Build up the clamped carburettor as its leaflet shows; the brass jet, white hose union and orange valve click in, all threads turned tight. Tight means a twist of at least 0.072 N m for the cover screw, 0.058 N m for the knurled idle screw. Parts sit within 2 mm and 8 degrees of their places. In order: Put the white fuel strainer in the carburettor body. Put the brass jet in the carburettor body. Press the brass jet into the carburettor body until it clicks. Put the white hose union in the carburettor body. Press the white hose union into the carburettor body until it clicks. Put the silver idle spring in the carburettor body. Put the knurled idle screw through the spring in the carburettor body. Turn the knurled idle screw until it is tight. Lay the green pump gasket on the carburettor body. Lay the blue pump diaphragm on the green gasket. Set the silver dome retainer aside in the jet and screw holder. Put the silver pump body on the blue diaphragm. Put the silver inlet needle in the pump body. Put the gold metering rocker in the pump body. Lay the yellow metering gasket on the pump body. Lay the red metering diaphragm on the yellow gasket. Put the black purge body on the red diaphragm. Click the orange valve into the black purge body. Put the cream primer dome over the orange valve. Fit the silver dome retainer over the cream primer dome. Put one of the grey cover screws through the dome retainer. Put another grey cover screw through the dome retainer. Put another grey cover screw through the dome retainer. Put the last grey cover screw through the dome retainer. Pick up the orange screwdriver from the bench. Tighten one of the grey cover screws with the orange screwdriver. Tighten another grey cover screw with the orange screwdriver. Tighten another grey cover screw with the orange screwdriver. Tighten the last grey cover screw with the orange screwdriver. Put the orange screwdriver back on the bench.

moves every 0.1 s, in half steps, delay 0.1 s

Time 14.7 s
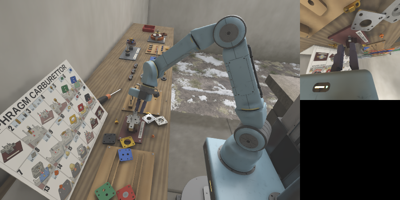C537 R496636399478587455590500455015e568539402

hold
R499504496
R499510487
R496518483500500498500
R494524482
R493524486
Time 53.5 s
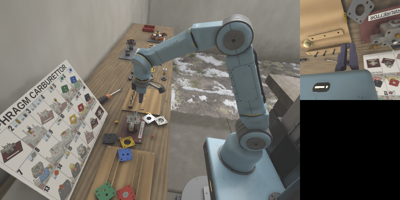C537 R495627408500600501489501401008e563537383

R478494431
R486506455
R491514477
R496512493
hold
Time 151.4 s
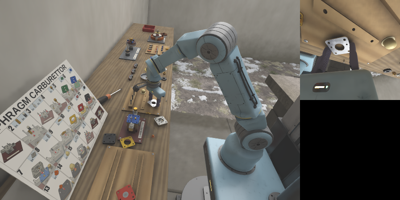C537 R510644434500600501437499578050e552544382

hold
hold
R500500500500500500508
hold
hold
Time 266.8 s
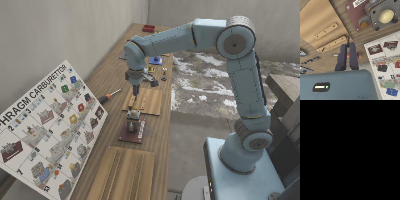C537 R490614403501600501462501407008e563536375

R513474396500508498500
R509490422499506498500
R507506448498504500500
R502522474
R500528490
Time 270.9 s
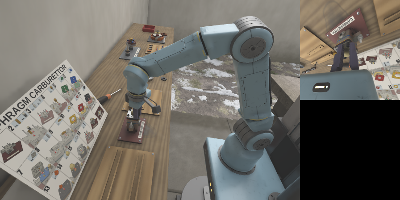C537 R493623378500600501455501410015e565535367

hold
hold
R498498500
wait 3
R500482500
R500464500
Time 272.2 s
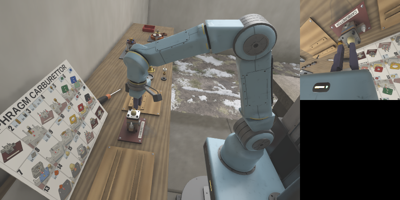C537 R492614385500600501461501408015e568534369

R490514615500476500500
R490516621500474500500
R490516623500474500500
R490514621501474502500
R490516623501474502500
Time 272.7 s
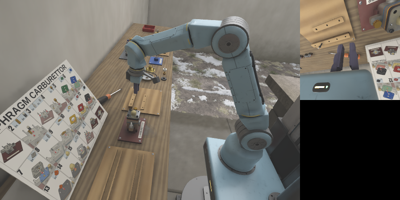C537 R490618417500600501483501402015e560538381

R491516617500476500500
R490516617500476500500
R493518595502480500500
R495522571502484500500
R497528538
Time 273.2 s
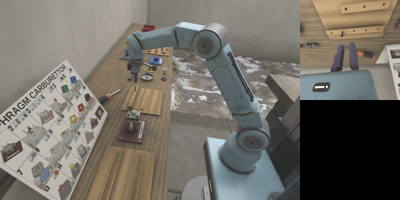C537 R488623446500600501504501400015e552548399

R499530514
R500520502
hold
hold
hold
hold
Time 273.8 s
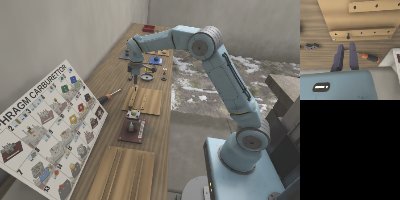C537 R487627450500600501506501400015e550551403

R500514498
R500530498
R500536500
R500530502
R500522502
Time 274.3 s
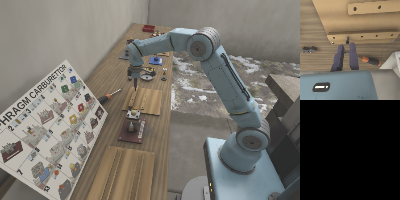C537 R487633450500600501506501400015e549552403

R500514502
R500506502
hold
R500500500
R500500500500498500492
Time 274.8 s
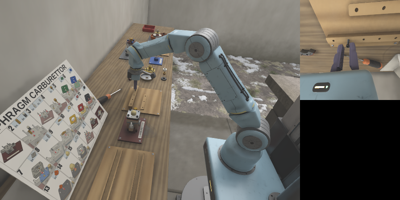C537 R487636450500600501506501400015e548553404

hold
R500500500
hold
hold
R500500500500500500497
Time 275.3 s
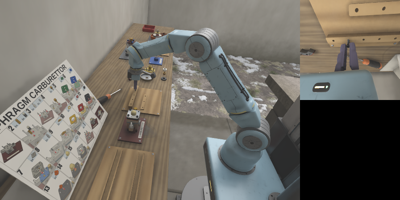C537 R487636450500600501507501400008e548553404

hold
hold
R500482500
R500466498
R503462488
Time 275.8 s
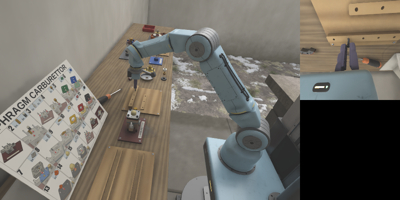C537 R487633450500600501507501400008e548553404

R502468474
R505470446500496500500
R510470418500492500500
R513468396500490500500
R514468384500490500500
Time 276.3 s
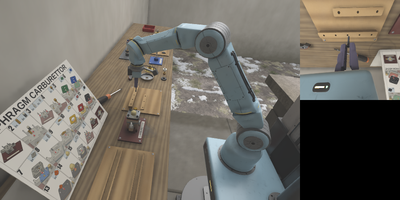C537 R489625436500600501511501401008e554546396

R515468380500492500500
R515466380500492498500
R514468384499490498500
R512468384498490500500
R513472398500492500500
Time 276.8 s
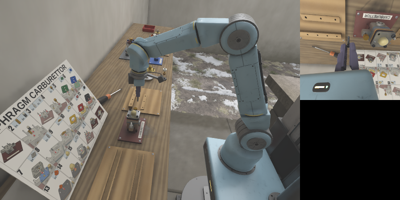C537 R493616404500600501519501402008e565536381

R511480414500492500500
R506498442
R503510470
R501510488
hold
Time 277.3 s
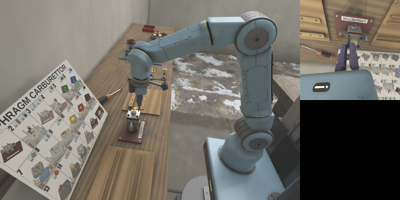C537 R495614387500600501523501403008e571532374

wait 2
R500500502
R498502501
R498502501
R498504501
R500504500
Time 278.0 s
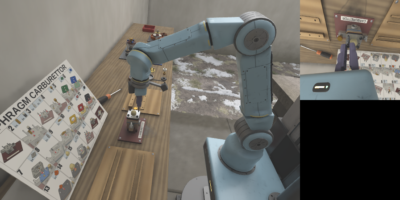C537 R495614387500600501523501403008e570533374

R500506500
R500506500
R500510500
R500512500
R500512500
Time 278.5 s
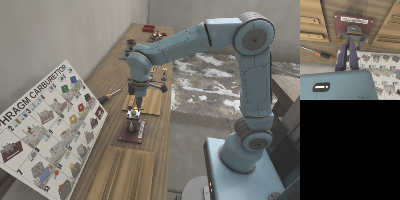C537 R495616387500600501523501403008e569533374

R500510500
R500510500
R500512500
R500512500
R500512500
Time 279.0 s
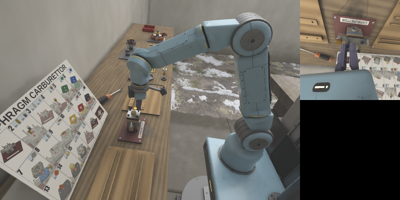C537 R495619387500600501523501403008e568534374

R500510500
R500510500
R500512500
R500510500
R500508500
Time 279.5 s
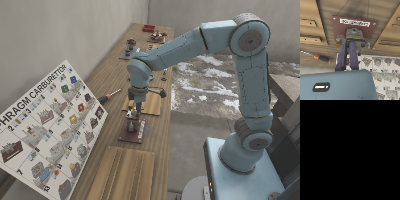C537 R495622387500600501523501403008e567534374

hold
R500502500
hold
hold
R500500502500500500507
hold
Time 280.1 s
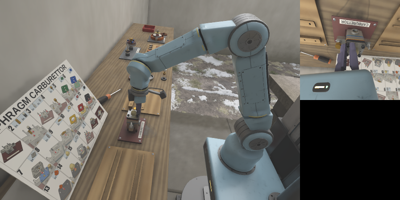C537 R495623387500600501523501403008e567534374

hold
hold
R500500500
hold
hold
R500498500
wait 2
R500500500
R500492500
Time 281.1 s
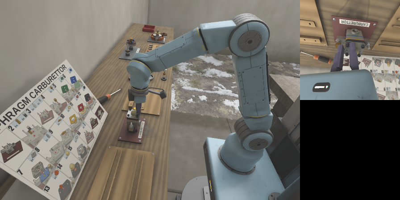C537 R495623387500600501523501403015e567534374

R500478500
R500466500500498500527
R497460503
R483472512500492500500
R465490526500484500500
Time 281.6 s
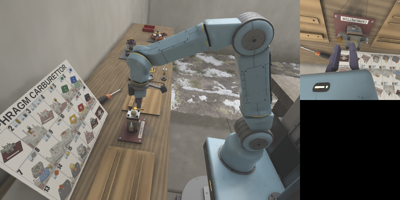C537 R494616387500600501525501403030e569533374

R446510542500474500500
R431522555500466500500
R418528564500462500500
R413530567500460500500
R415532570500458500500
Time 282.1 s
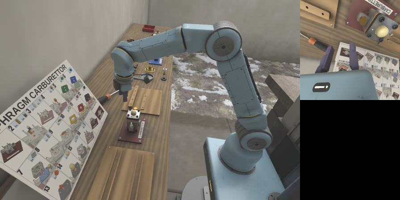C537 R476620401500600501551501414042e555542381

R415532568500458500500
R418530566500462502500
R423528559500464502500
R433528553500468500500
R449532541500476500500
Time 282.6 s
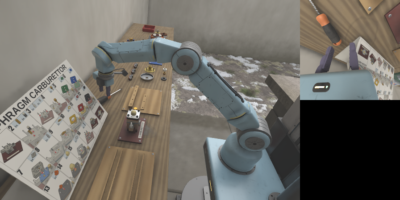C537 R457627417500600501577501436042e535563394

R465534526500484502500
R483532512501492502500
R493530504
R500516500500500500500
R500504500
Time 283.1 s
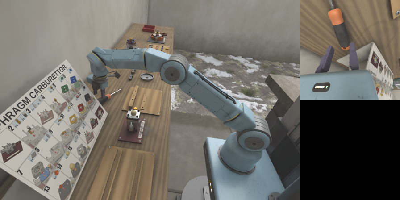C537 R449636423500600501585501447042e527577399

hold
R500500500
R500504500
R500514500500502500500
R500526498
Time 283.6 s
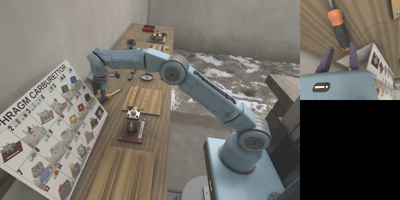C537 R448637423500600501584501446042e527577399

R500534500
R500534500
R500528500
R500520500
R497512503
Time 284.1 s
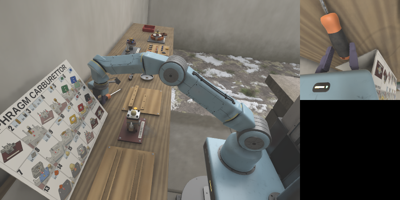C537 R449645423500600501584501446042e526579400

R495506503
hold
hold
R500500500502500500480
hold
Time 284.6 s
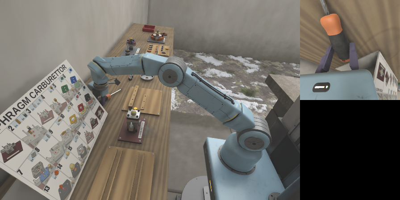C537 R448646424500600501584501446042e525580400

R500500500
hold
hold
hold
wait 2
R500484500
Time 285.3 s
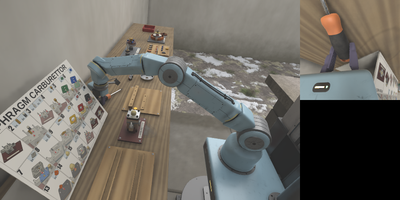C537 R448646424499600502584501446032e525580400

R500466500498502500500
R502448507495508503500
R505444514490516508500
R507442522484526513500
R509448531479536517500
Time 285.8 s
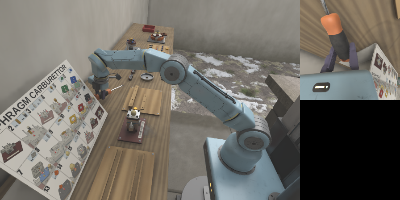C537 R448636425497600497580501441032e528577401

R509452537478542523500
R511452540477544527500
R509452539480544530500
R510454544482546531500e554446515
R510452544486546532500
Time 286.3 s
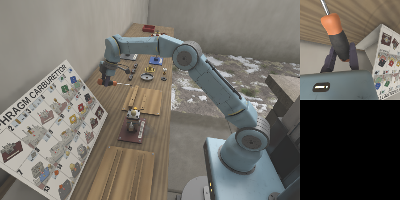C537 R451623435471594484552501415032e540565410

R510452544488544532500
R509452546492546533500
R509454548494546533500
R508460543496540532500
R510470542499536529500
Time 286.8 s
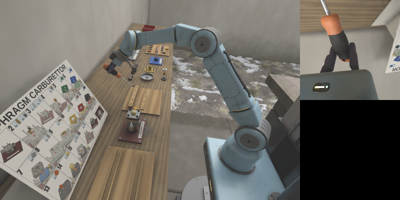C537 R453610447438579494511501401032e554552411

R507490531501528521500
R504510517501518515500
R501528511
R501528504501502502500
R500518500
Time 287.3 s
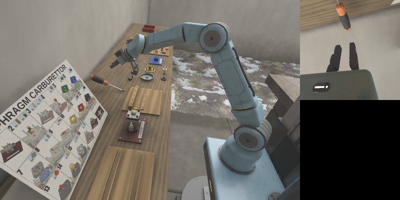C537 R455609454426566509489501401022e561548412

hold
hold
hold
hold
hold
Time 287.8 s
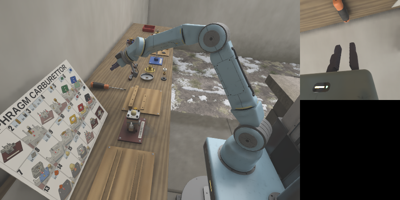C537 R455611454426566509489501401022e561548413

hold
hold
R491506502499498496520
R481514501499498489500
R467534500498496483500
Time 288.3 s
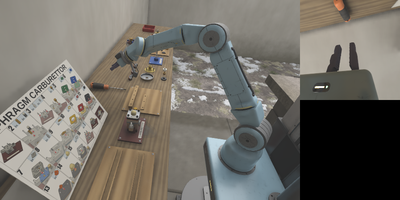C537 R454612454426567509490501401023e559549413

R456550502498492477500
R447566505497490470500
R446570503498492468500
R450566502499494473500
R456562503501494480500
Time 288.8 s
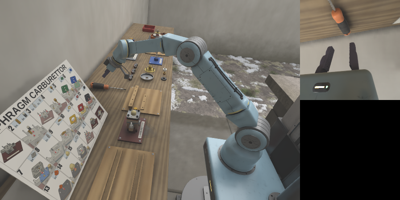C537 R443626455443582502496500400042e540566412

R468550502500496490500
R477536501
R489516501500500500500
R496506501
hold
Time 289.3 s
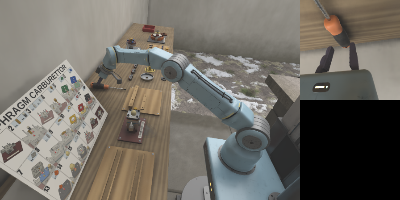C537 R435638455452588501499501400042e530583414

hold
R496512501500502500500
R489522501500504500500
R485528501
R484526500
